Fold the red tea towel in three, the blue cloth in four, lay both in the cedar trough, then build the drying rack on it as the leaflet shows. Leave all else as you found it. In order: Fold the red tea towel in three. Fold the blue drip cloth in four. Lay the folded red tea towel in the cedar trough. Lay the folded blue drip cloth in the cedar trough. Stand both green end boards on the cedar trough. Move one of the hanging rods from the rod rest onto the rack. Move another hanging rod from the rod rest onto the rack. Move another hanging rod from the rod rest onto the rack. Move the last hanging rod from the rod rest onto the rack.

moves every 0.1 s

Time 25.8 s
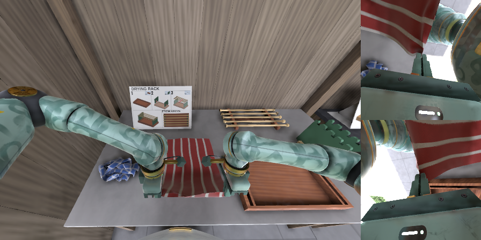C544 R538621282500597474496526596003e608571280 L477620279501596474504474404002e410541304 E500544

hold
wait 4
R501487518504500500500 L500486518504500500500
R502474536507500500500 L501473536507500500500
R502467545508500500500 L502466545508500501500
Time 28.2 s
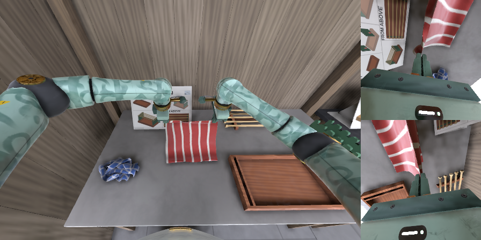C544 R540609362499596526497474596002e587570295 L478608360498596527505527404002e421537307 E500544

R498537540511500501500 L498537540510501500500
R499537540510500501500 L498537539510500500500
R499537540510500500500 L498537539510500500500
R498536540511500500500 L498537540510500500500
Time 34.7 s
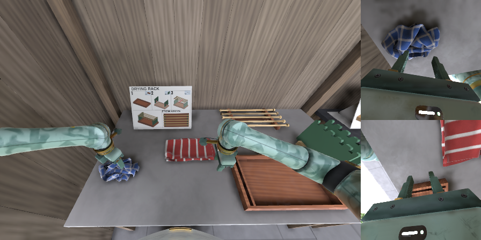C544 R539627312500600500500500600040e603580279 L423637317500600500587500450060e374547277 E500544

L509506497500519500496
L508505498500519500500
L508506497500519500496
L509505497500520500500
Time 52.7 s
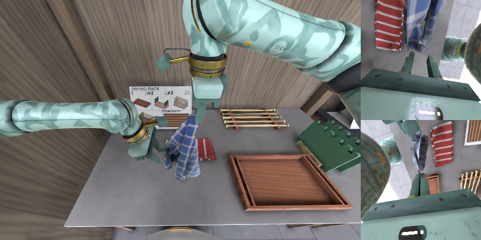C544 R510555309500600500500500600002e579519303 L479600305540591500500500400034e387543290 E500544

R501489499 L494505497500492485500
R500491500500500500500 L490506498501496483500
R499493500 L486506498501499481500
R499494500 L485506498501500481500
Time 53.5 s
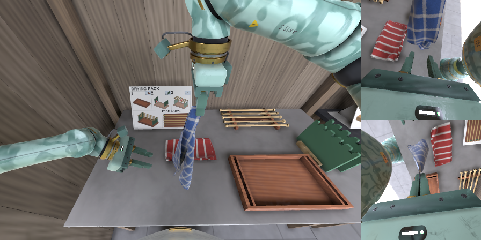C544 R509549309500600500500500600002e578515302 L469605304579561506507500400034e367555262 E500544

hold
hold
hold
hold
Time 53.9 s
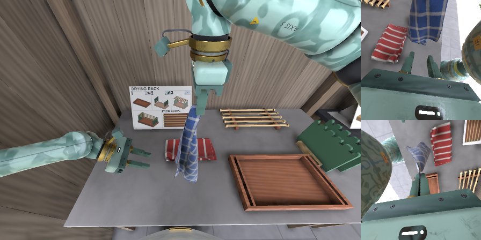C544 R509549309500600500500500600002e578514302 L468605304581558506507501400034e366555260 E500544

hold
hold
hold
hold
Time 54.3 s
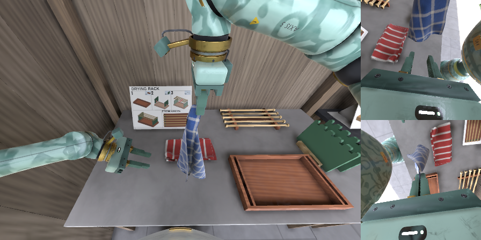C544 R509549309500600500500500600002e578514302 L468605304581558506507501400034e366555260 E500544

hold
hold
hold
hold
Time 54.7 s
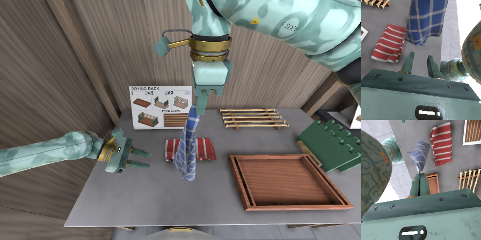C544 R509549309500600500500500600002e578514302 L468605304581558506507501400034e366555260 E500544

hold
hold
hold
hold
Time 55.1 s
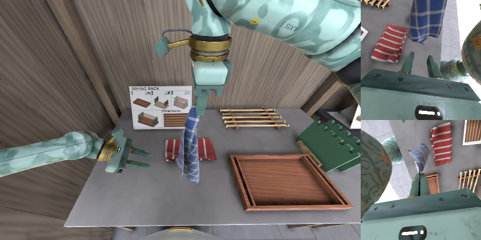C544 R509549309500600500500500600002e578515302 L468605304581558506507501400034e366555260 E500544

hold
hold
hold
hold
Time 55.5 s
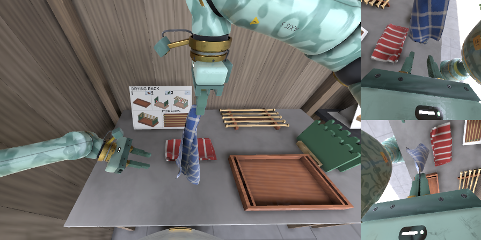C544 R509549309500600500500500600002e578514302 L468605304581558506507501400034e366555260 E500544

hold
hold
hold
hold
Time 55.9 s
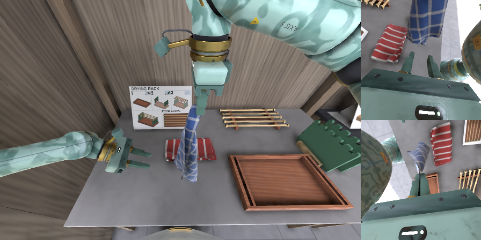C544 R509549309500600500500500600002e578514302 L468605304581558506507501400034e366555260 E500544

hold
hold
hold
hold
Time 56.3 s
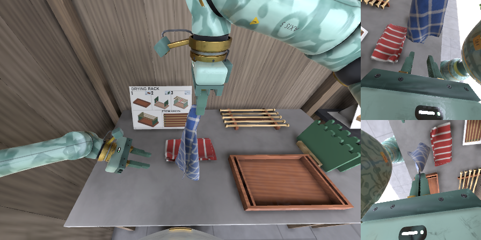C544 R509549309500600500500500600002e578514302 L468605304581558506507501400034e366555260 E500544

hold
hold
hold
hold
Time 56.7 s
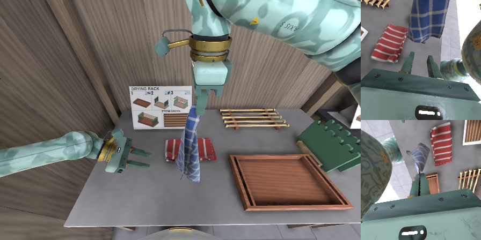C544 R509549309500600500500500600002e578514302 L468605304581558506507501400034e366555260 E500544

hold
hold
hold
hold
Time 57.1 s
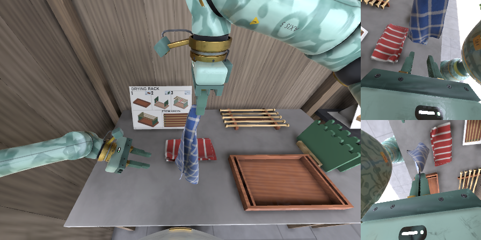C544 R509549309500600500500500600002e578514302 L468605304581558506507501400034e366555260 E500544

hold
hold
hold
hold
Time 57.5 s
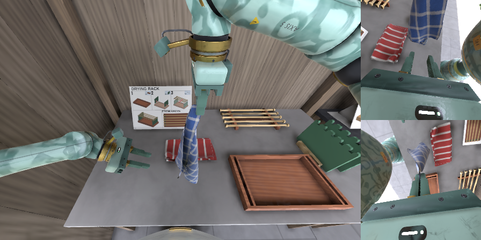C544 R509549309500600500500500600002e578514302 L468605304581558506507501400034e366555260 E500544

hold
hold
hold
hold
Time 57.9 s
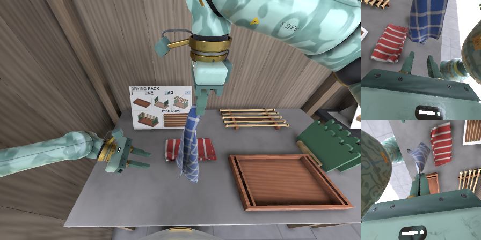C544 R509549309500600500500500600002e578514302 L468605304581558506507501400034e366555260 E500544

hold
hold
hold
hold
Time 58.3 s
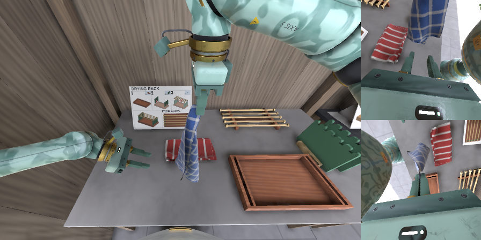C544 R509549309500600500500500600002e578514302 L468605304581558506507501400034e366555260 E500544

hold
hold
hold
R504499501500507500500 L505500499500497498500
R508499502500514500500 L511500499500494497500
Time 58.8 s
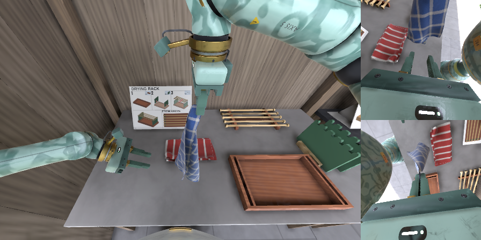C544 R510549309500600500503500600002e579514301 L469605304582557507509500400034e366556260 E500544

R511499502500517500500 L514501498501493496500
R511498502500517500500 L514500498502493496500
R510499502500518500500 L513501498501493496500
R510499502500518500500 L513500499501493496500
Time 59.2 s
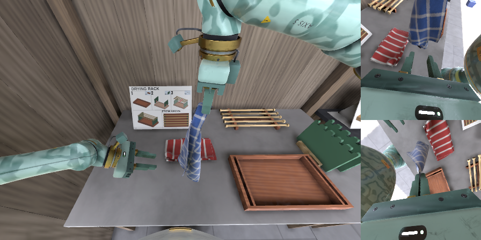C544 R514549310500600500528500596002e583511299 L474606304584552516519501402034e367558261 E500544

R510499502500518500500e509496495 L513500499501493497500
R510498502500517500500e509497495 L514500498501493497500e504509502
R510498503500517500500e509497495 L514500497501494496500
R510499503500518500500 L513500498501494496500
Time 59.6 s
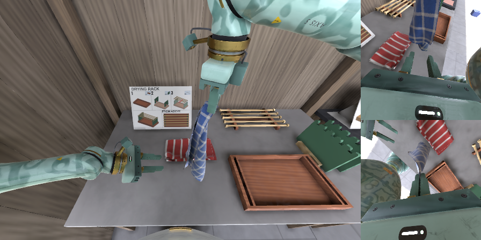C544 R518549311500600500551500586002e587510297 L480607303584548525528501404034e369563262 E500544

R510499502500518499500 L513500499501493496500
R510499502500517499500 L513499499502492496500
R510498502500517500500 L513500498502493496500
R510498502500517500500 L511500499501493497500
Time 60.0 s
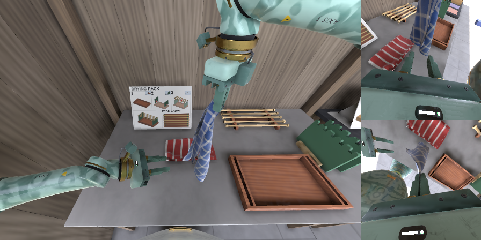C544 R522549313500600500571500570002e591507294 L486607302584542534537501407034e373574258 E500544

R507498501500511500500 L507499500501495498500
hold
L500499500
hold
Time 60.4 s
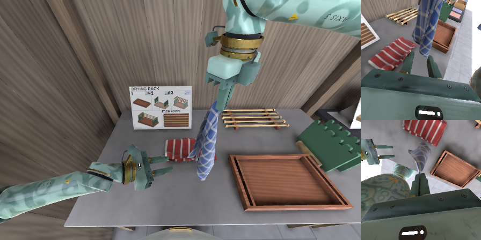C544 R524549313500600500578500563002e592506293 L487607303583541538541501409034e374579256 E500544

hold
hold
hold
hold
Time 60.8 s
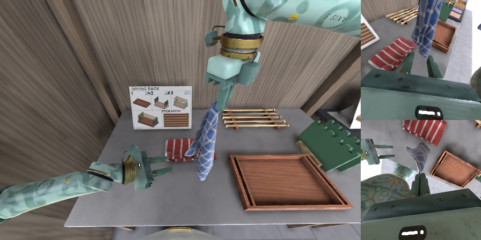C544 R524549313500600500578500563002e592506293 L487607303583541538541501409034e374579256 E500544

hold
hold
hold
hold
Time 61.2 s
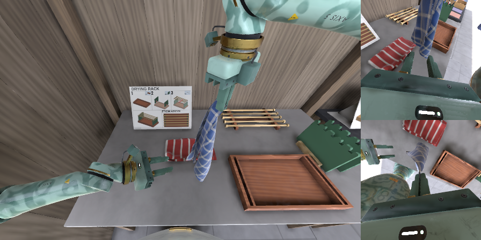C544 R524549313500600500578500563002e592506293 L487607303583541538541501409034e374579256 E500544

hold
hold
hold
hold
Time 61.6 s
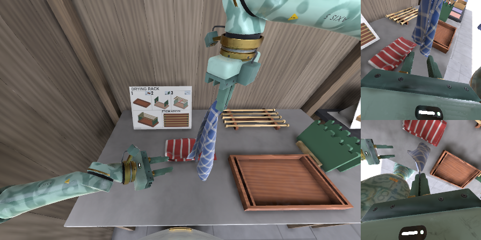C544 R524549313500600500578500563002e592506293 L487607303583541538541501409034e374579256 E500544

hold
hold
hold
hold
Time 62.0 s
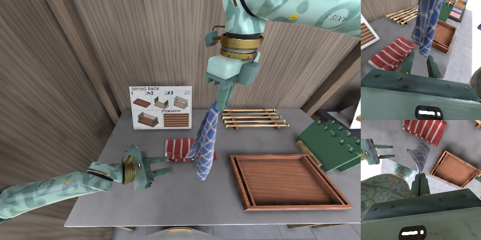C544 R524549313500600500578500563002e592506293 L487607303583541538541501409034e374579256 E500544

hold
hold
hold
hold
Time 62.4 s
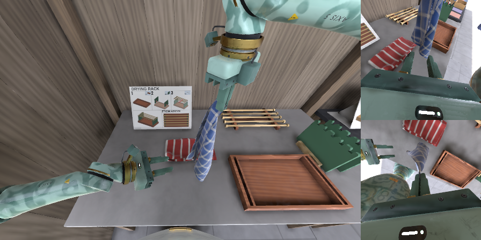C544 R524549313500600500578500563002e592506293 L487607303583541538541501409034e374579256 E500544

hold
hold
hold
hold
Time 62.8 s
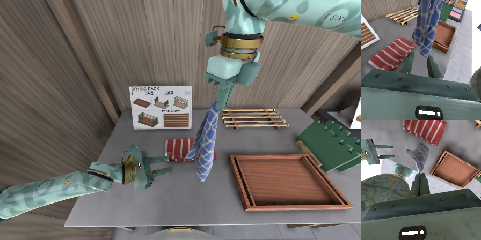C544 R524549313500600500578500563002e592506293 L487607303583541538541501409034e374579256 E500544

hold
hold
hold
hold
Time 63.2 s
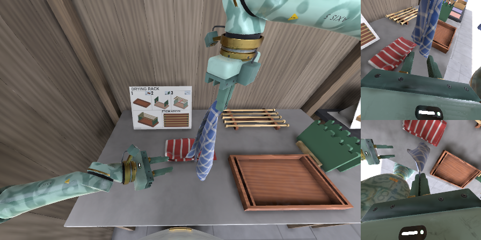C544 R524549313500600500578500563002e592506293 L487607303583541538541501409034e374579256 E500544

hold
hold
hold
hold
